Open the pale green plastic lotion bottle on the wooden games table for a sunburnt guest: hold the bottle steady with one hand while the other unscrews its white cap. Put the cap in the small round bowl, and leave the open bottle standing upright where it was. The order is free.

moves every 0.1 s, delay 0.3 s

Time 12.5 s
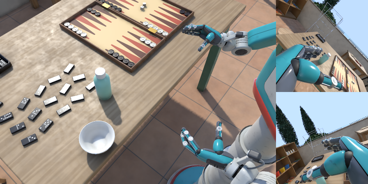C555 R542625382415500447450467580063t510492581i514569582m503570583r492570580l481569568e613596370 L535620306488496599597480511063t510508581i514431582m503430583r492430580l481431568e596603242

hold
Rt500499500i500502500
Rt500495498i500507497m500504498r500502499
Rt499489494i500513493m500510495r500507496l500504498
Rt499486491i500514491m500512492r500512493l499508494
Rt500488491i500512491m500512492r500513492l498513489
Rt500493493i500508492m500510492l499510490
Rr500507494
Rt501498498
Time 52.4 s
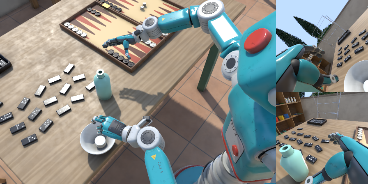C555 R480659400454553429416500554063t510475570i514587570m502588571r491588568l480583555e561622404 L476655325444579526571562466045t510497582i515441583m504442582r494474544l486474539e527636259

hold
hold
hold
hold
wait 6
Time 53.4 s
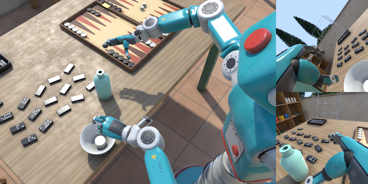C555 R480659400454553429416500554063t510475570i514587570m502588571r491588568l480583555e561622404 L476655325444579526571562466045t510497582i515441583m504442582r494474544l486474539e527636259

done
